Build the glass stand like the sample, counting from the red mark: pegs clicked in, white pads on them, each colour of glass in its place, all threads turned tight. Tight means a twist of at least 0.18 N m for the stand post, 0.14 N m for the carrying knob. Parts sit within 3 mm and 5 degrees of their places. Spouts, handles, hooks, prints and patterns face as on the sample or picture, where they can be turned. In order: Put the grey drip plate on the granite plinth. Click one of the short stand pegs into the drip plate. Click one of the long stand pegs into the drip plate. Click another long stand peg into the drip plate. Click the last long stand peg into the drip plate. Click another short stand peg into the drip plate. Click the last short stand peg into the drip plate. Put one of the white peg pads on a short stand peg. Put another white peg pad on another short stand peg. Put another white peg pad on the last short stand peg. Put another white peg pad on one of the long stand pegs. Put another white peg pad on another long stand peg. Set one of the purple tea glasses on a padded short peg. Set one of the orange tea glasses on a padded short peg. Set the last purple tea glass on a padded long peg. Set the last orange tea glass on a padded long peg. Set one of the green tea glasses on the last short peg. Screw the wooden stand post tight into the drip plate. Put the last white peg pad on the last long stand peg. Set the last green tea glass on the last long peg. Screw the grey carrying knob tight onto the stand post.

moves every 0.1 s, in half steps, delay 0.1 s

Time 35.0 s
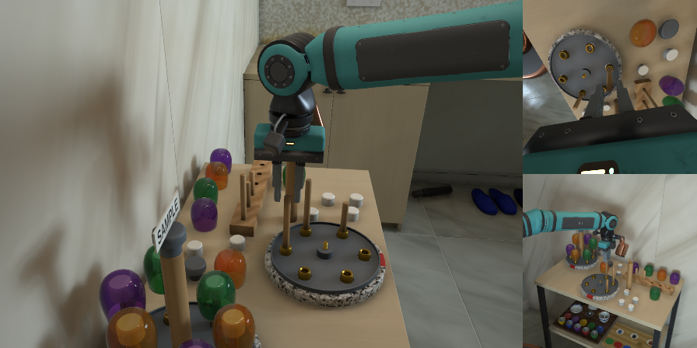C529 R507599411500600500401500511023

R464464548500500500503
R447488567
R437504581
R434512587
R439514580
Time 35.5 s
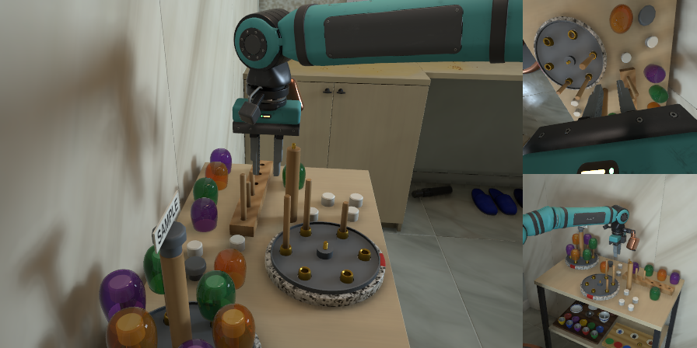C529 R495596426500600500401500511026

R447516567
R464518548
R480518529
R493514511
R498506501
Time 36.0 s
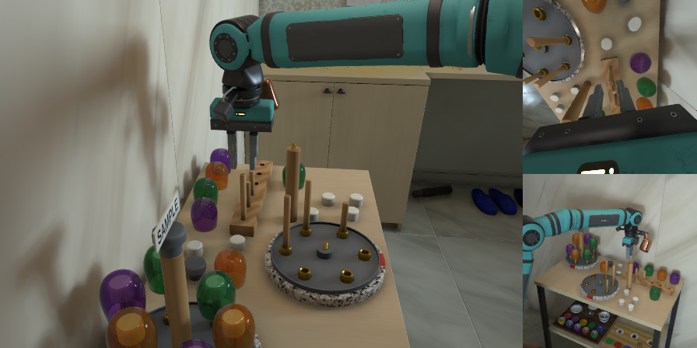C529 R487601436500600500401500511026

hold
hold
hold
R502516499
R501534497
R501548497
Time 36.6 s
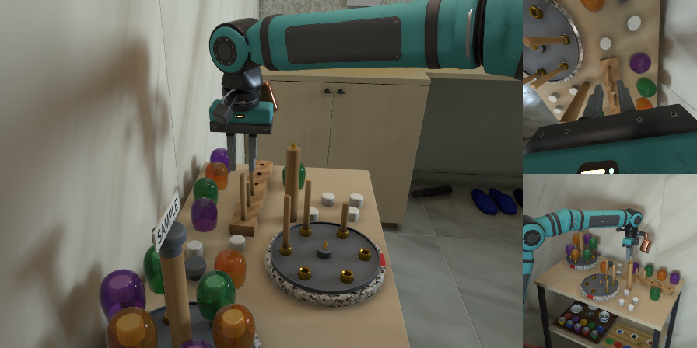C529 R487603436500600500401500511026

R502544496
R503530498
R503514498500500500475
hold
hold
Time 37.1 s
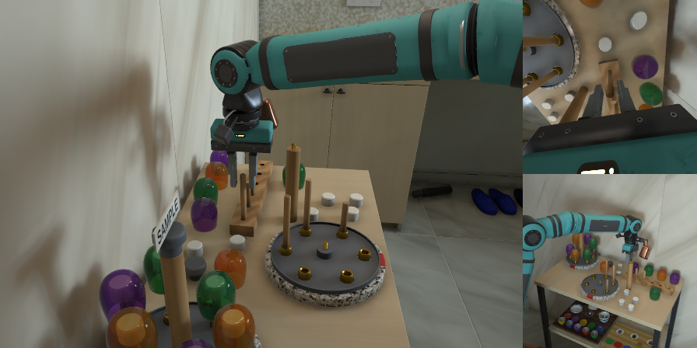C529 R487610436500600500401500511011

hold
R502496499
R502484499
R503468498
R509448495
R520436490
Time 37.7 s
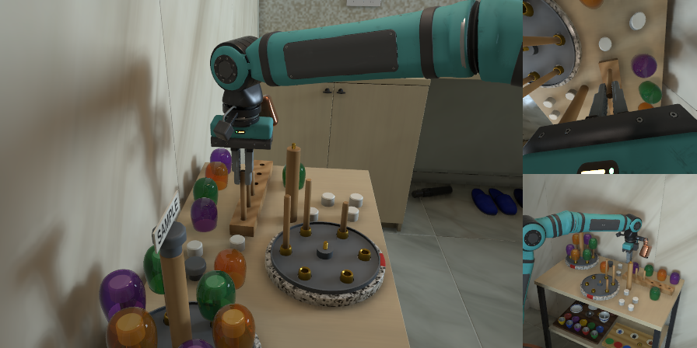C529 R487606436500600500401500511011

R549436477
R578442459
R597456440
R599470425
R587484409
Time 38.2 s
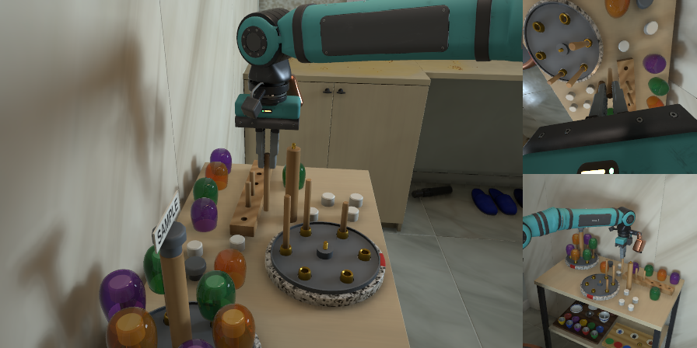C529 R505595425499600500401499511011

R575492396
R554496385
R537500381
R521510389
R510522405
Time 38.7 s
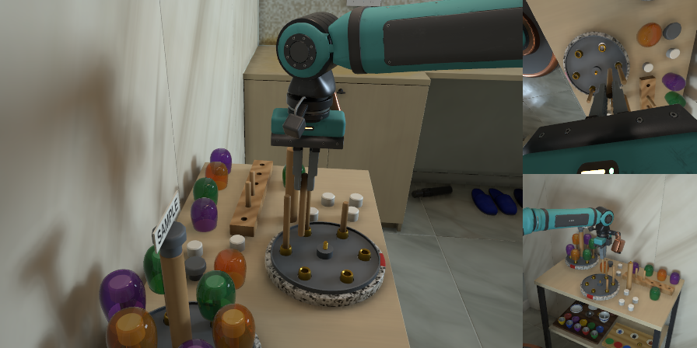C529 R515596400500600501401500511011

R504528437
R500526465
R501516486
hold
hold
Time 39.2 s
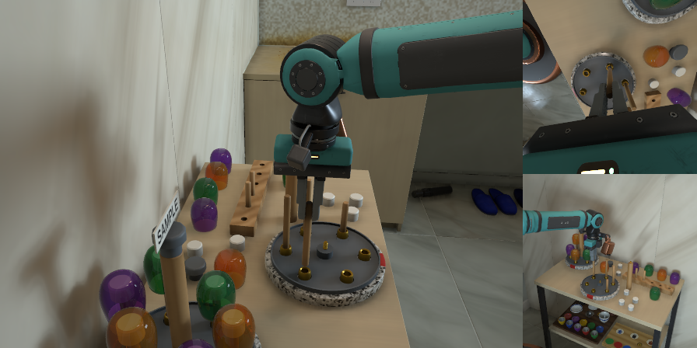C529 R514600394500600500401500511011

hold
R502504499
R502512499
R502520499
R502522499
R502522499
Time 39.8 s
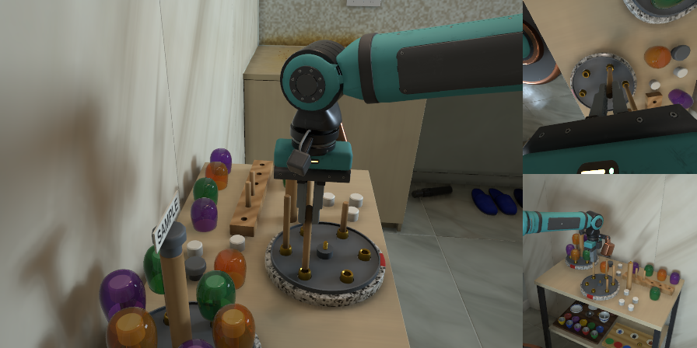C529 R514604394500600500401500511011

R502524499
R502526499
R502528499
R502524499
R502518499
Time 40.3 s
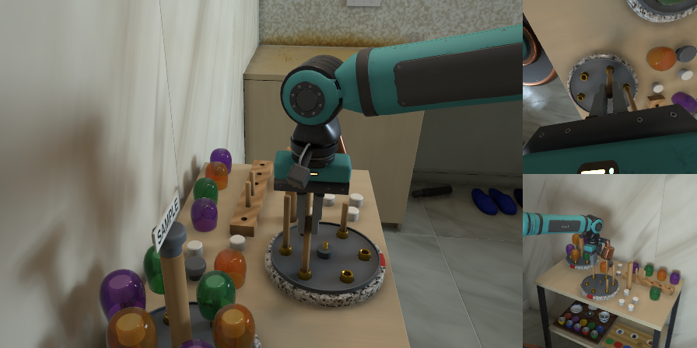C529 R514607394499600500401499511011

R502512499
R502506499
R502504499
hold
hold
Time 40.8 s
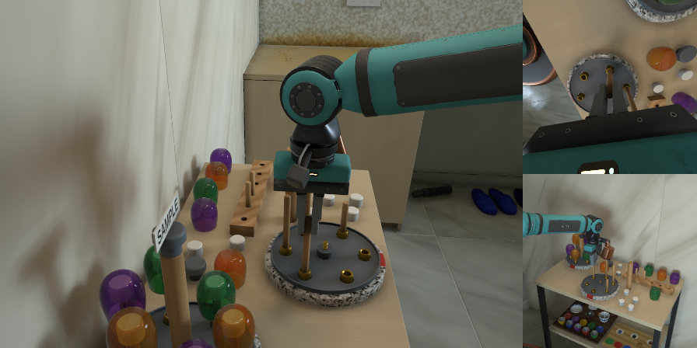C529 R514607394500600500401500511011

R502504499500500500512
hold
hold
hold
R502488499
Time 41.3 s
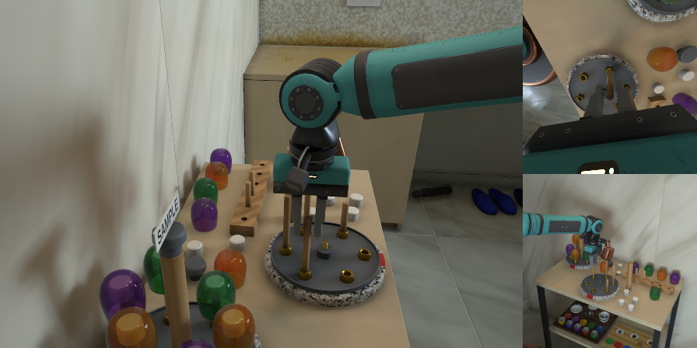C529 R514608394500600500401500511023

R502476499
R501458502
R501440502
R493438519
R479450546
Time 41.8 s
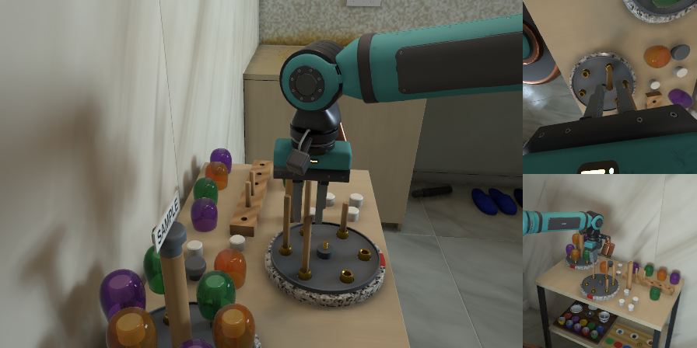C529 R514599395500600500401500511023

R465474577500500500504
R455494598
R449508609
R449514611
R450518613
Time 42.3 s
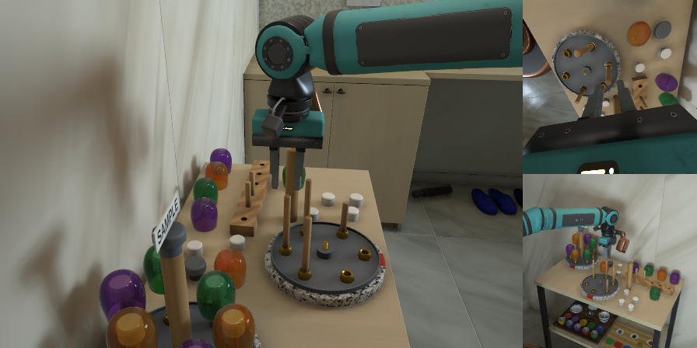C529 R503598418500600500401500511027

R450522613
R450526610
R451532607
R455540595
R463548581
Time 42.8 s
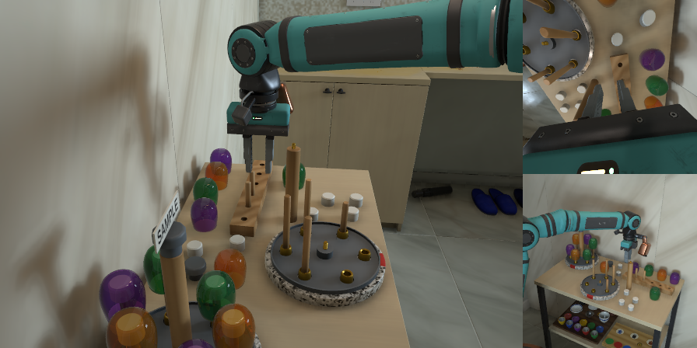C529 R491605443500600500401500511027

R473546556
R487538532
R496524512
hold
hold
